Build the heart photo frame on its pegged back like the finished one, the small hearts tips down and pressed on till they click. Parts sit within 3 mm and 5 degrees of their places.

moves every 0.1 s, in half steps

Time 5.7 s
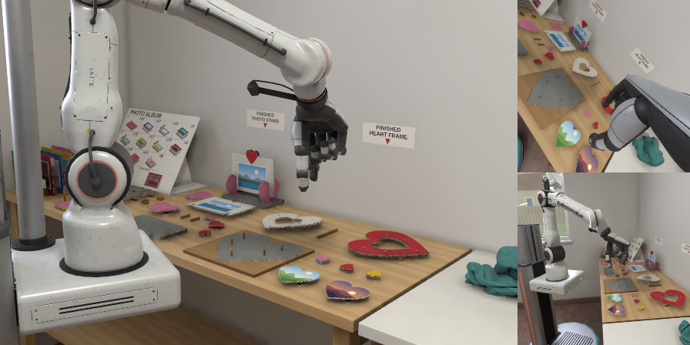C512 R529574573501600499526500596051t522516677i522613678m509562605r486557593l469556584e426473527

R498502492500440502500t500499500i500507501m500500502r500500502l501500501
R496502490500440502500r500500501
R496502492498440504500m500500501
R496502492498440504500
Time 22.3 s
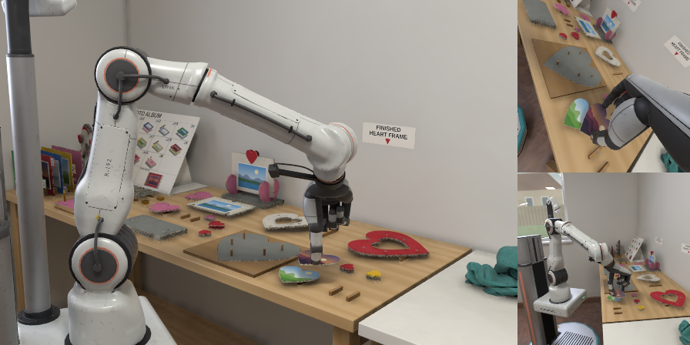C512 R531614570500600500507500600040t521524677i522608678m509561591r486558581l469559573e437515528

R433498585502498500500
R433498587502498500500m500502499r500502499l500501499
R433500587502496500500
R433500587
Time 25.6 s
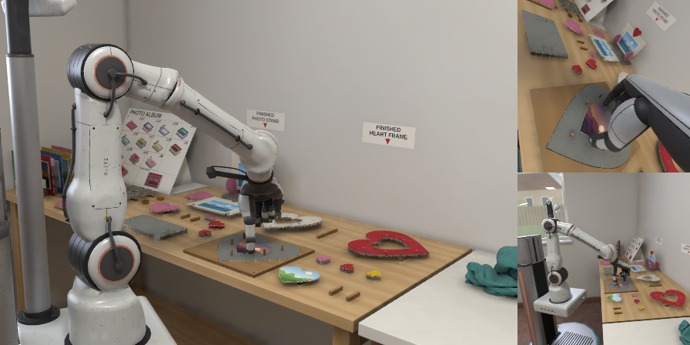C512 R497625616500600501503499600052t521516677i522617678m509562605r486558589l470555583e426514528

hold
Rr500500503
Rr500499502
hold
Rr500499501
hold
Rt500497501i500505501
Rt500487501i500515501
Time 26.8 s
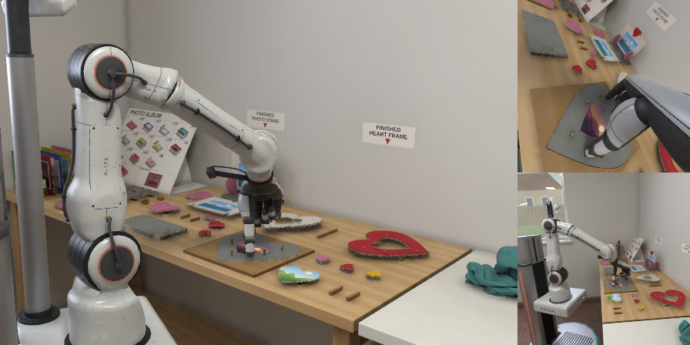C512 R497625616500600501503499600093t522490677i521646677m509562606r486557593l470555585e426514528

hold
hold
R500480498t500507501i500497501
R504462498t500512501i500492502
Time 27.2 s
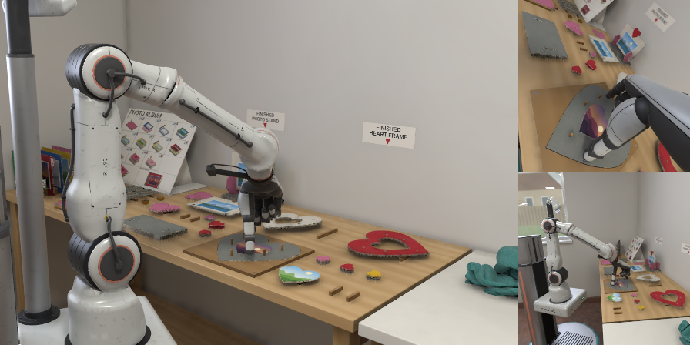C512 R497623617500600501503499600094t521489676i521647677m509562606r486557593l470555585e425514527

R526456495t500515501i500489502
R550466492t500512500i500489501
R568478491500498502500t500512500i500489500
R572488491t500512500i500490500
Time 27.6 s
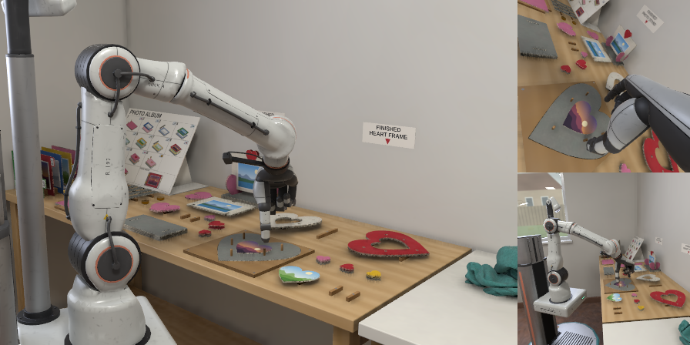C512 R508616615500600501502499600070t522505677i521631678m509562606r486557593l470555585e429514530

R572494491498498500500t500514500i500490500
R574496491t500512500i500489500
R574498491500496498500t500510497i500490499
R572498491t500508493i500489499
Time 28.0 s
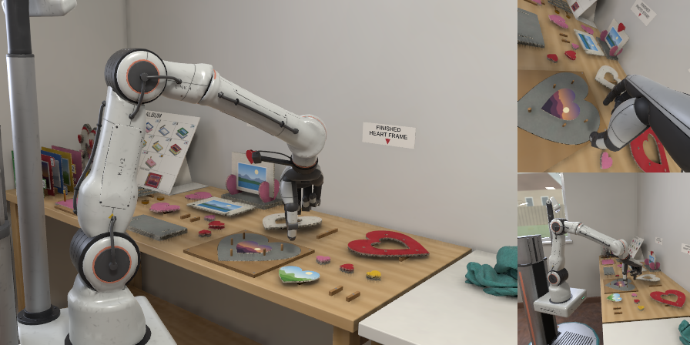C512 R524616614499600501500499600048t522521675i522618678m509562606r486557593l470555585e441516535

R572498491t500509485i500488490
R572498489500498500500t501508485i501488484
R572498489t500503492i500493487
R574498491500498498500t501502494i501497491
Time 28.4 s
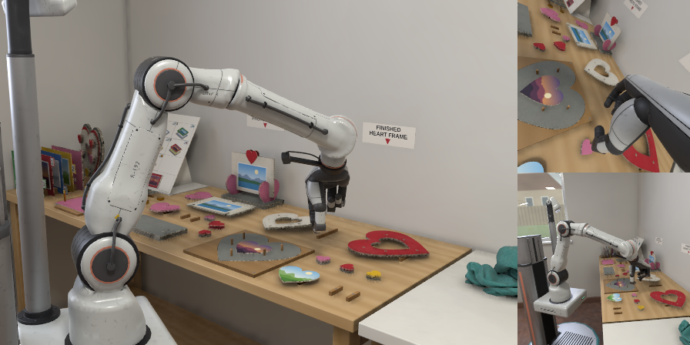C512 R540616612499600500498500600033t522529661i522604663m509562606r486557593l470555585e453520539

R574498491t500502494i501497493
R572498491500498498500t501502496i501498496
R572498489
R572498491500498498500t502499501
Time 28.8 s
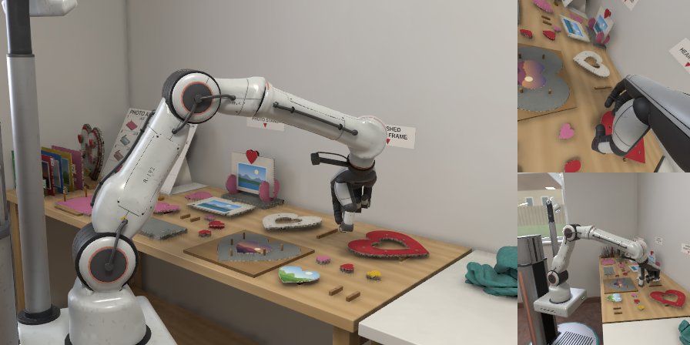C512 R556616610499600500497500600030t523531656i523602658m509562606r486557593l470555585e466526542

R572498491500498498500t500500501
R572498491t499500500
R570500489502498498500
R572502489
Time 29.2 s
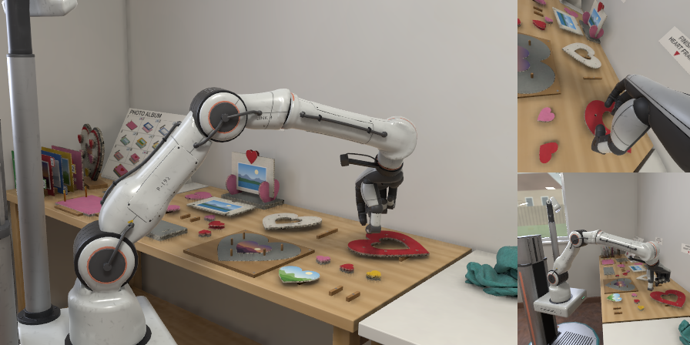C512 R572616608499600501495499600030t523531656i523602658m509562606r486557593l470555585e479535544

R572506491500498500500
R570510493500498500500
R564522492500498498500
R554534492500498498500
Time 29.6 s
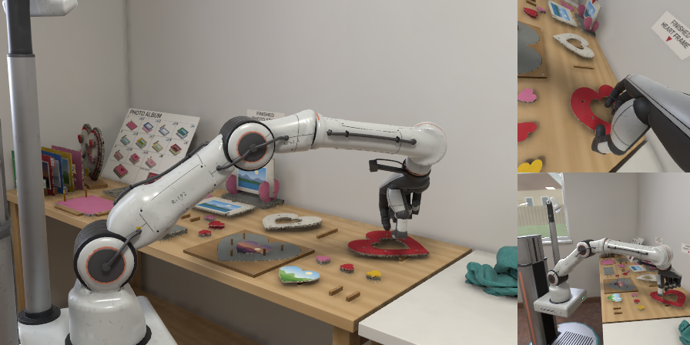C512 R586620606499600500493500600030t523531656i523602658m509562606r486557593l470555585e493550546

R530544497500498498500
R508544500
R498526500
hold
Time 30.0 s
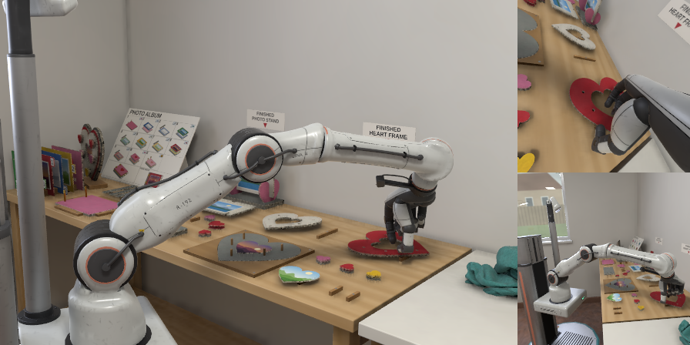C512 R589628606499600500492500600030t523531656i523602658m509562606r486557593l470555585e497556546

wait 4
R498498500
hold
hold
hold
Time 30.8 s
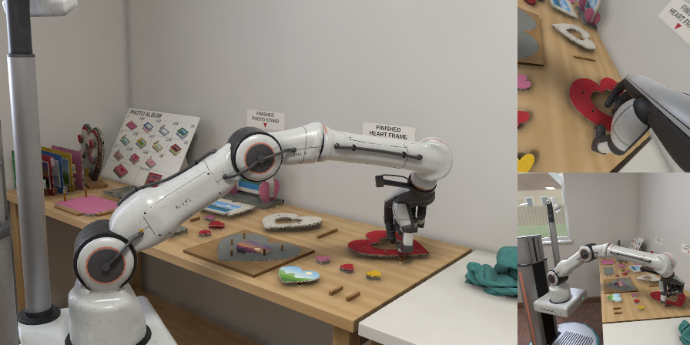C512 R589628606500600500492500600030t523531656i523602658m509562606r486557593l470555585e497555546

R496514498500498500500t501505498i501495498
R494526498
R496524498
R498510498i500495500
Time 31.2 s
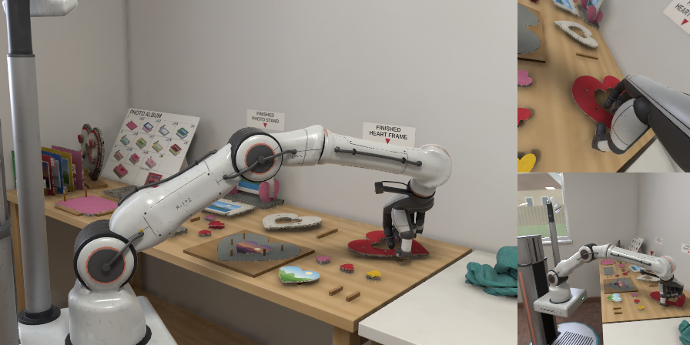C512 R588632606499600500492500600023t524535655i524597656m509562606r486557593l470555585e497555546

R498502498502500498500t501505500
Ri501495500
Ri501495500
Rt500498500i500499500
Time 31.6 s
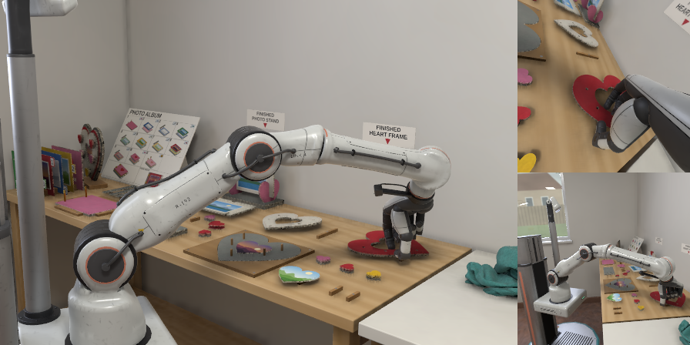C512 R588632606500600501492499600018t524539655i525593657m509562605r486557593l470555585e497555546

Rt500501499i500497499m500500498r500500499l500501499
R500496500i500497498m500500496r500501496l501501497
R500486500t500505499i500496499m500500495r500500496l501501496
R498474498m500500496r500500496
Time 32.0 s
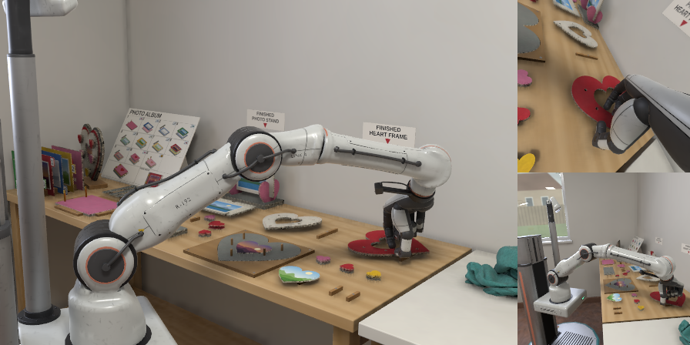C512 R589631606500600501492499600017t524539654i524592657m509562601r486557590l470556581e497555546

R496458498500508500500t500505499i500496499m500500496r499501497l500501497
R490446498500516502500i501494498m500500496r499501497l500501497
R468448503500522502500t500506498i501493497m500500496r500501497l500501497
R444460504500526500500m500501497r500501497l500500497
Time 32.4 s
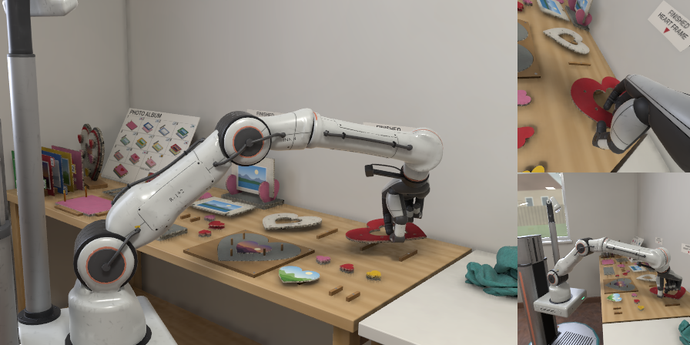C512 R584621607499600501504499600017t524539655i524592657m509562596r486558586l470558578e491547545

R428466507500528500500t501508498i502492497m500501497r500501497l500500497
R420476505500532502500
R414488505500534502500t501509497i501491496m500501497r500501497l501501498
R404494508500538502500
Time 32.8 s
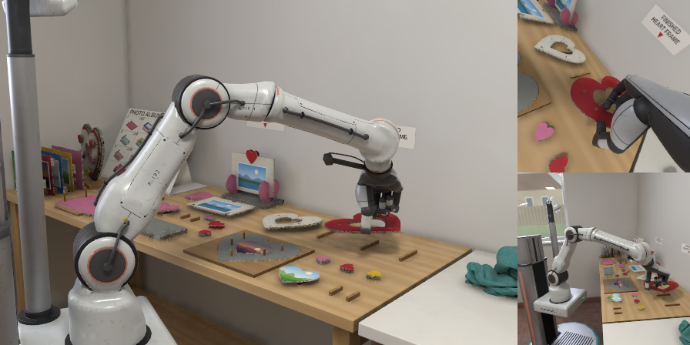C512 R567617608499600501529499596018t524539655i524592657m509563593r486559583l469558575e471528542

R392496508500542502500t501510496i501490496m500501497r500501497l500501498
R386498508500542502500
R386500508500544502500m500500498r499501498l500501498
R396502506500540502500
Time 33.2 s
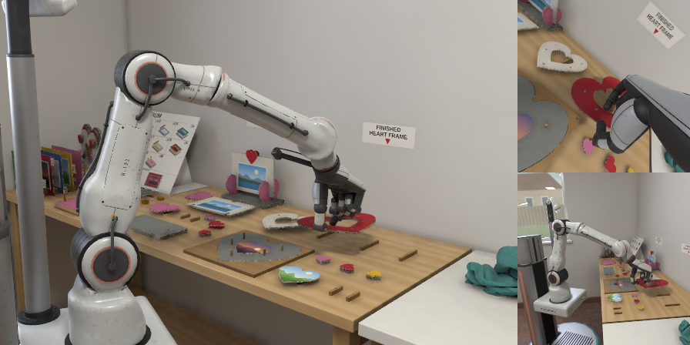C512 R543616610498600503559499581018t524539655i524592657m509564590r486560580l469559573e445517536

R408500505502536504500
R420500505502532504500
R426500505500528502500
R432500505498526502500
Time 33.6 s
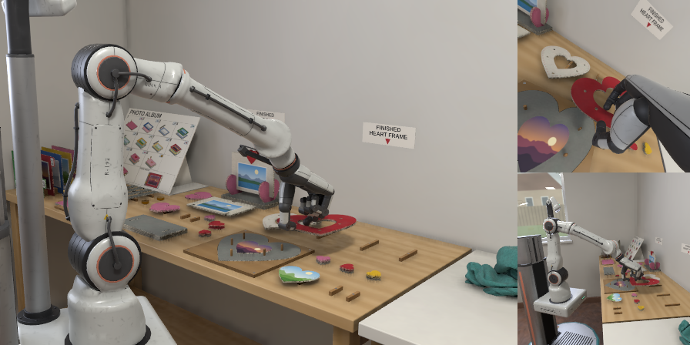C512 R526617612498600505576498565018t524539655i524592657m509564590r485560580l469559572e428514529

R436498504498526504500
R436500504500526504500
R436500504500526502500
R436500504500526502500
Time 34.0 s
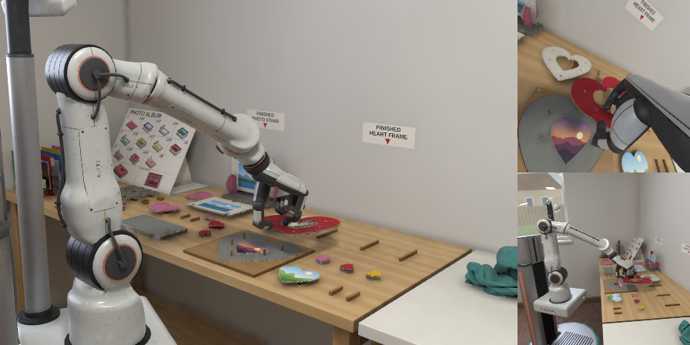C512 R514617613498600505586499551018t524539655i524592657m509564590r485560580l469559572e419514521

R436498504500528502500
R426500507502530502500
R418502507502534504500
R412506505500536504500
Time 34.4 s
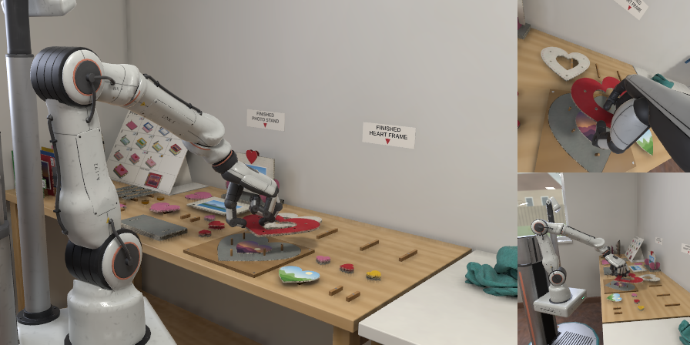C512 R495617615499600508596499527018t524539655i524592657m509564590r485560580l469559572e416515513

R412508507500538502500
R426514507500536502500
R456524504500528504500
R480528501500518506500
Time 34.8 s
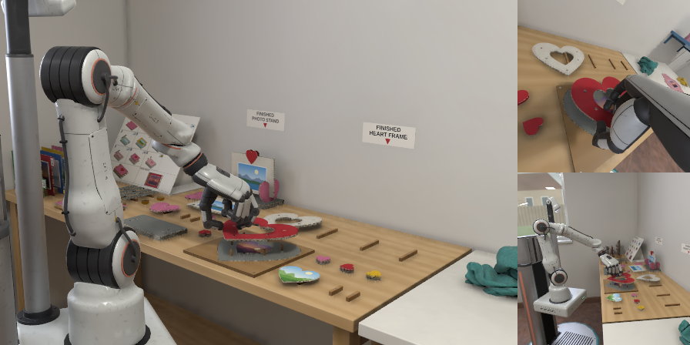C512 R482620616502600509600498503018t524539655i524592657m509564590r485560580l469559572e420515512

hold
R500504498498502502500
hold
hold
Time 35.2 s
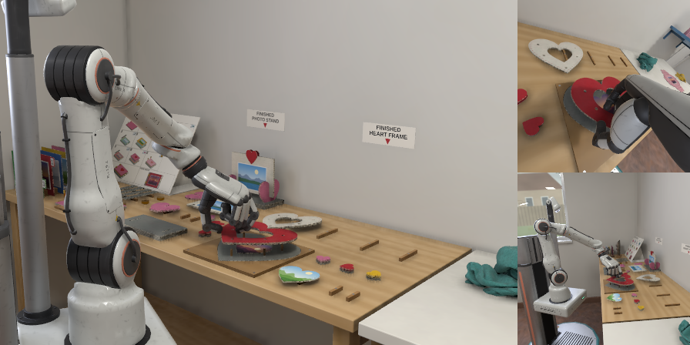C512 R482622616501600508600499501018t524539655i524592657m509564590r485560580l469559572e421515515

R498516498502500500500
R498530496506500498500
R498532496
R500522498
